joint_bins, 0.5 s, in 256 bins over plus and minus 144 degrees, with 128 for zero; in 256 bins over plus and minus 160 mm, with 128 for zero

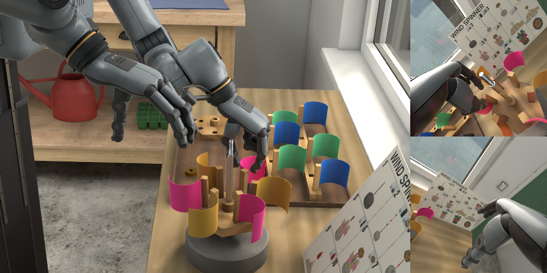R joints 53 124 -59 134 -108 30 -131, 465 -295 379, 22 1 -98, 97 6 22, 96, tips 17 -13 122, 29 106 123, 6 107 125, -18 107 121. L joints 24 13 -50 102 -5 -89 63, 530 -10 189, -1 -1 -100, -100 -9 1, 11, tips 17 -27 123, 25 -65 125, 6 -44 68, -13 -41 61. Torso joints 780. Base. Camera 828 -1047 812, -31 83 -47, 93 36 2

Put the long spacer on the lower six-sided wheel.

128 128 128 128 128 128 128 255 128 128 128 128 128 128 128 128 128 128 128 128 129 128 128 129 129 126 128 35 128 129 128 128 126 128 128 129 132 128 128 131 128 128 128 128
